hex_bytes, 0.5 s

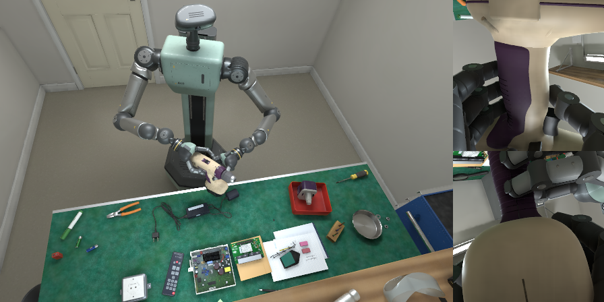R -3 983 580, 84 27 -47, 53 -21 82, 49, tips 0 -35 145, 23 32 146, 0 32 146, -23 34 146. L 18 1052 576, -74 15 -66, 61 -26 -75, 41, tips 0 27 144, 23 -35 147, 0 -32 146, -23 -27 147. Camera 2083, 7 83 56, 100 -9 0

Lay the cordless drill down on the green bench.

8087FD7F38008008009F080077782580083880B80082A80A80082980D800800800800800800C9E800800800800800800800800800800800800
